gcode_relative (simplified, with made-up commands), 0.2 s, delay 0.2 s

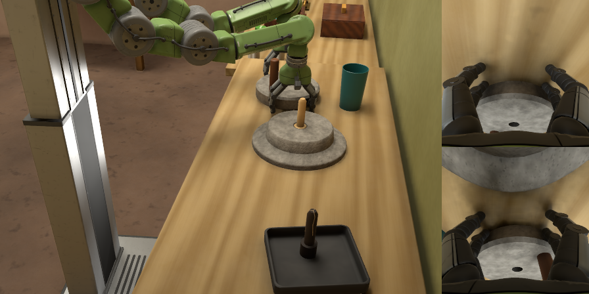R 575 98 956, -1 11 -99, -100 -8 0, 102, tips 19 -59 147, 18 59 147, -18 58 147, -18 -59 147. L 555 331 952, 1 -12 -99, 100 8 0, 101, tips 18 59 146, 18 -58 147, -18 -58 147, -18 59 147. Base. Camera 482 -1227 1646, -8 84 -54, 100 9 -1

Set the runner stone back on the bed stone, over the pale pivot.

T1 G91 G1 X-1.8 Y9.8 Z1.8 A0.0 B0.0 C0.0 S101.9
T2 G91 G1 X1.5 Y-9.6 Z-0.2 A0.0 B0.0 C0.0 S101.7
T2 M100 (ring) 0.0 -1.5 0.2
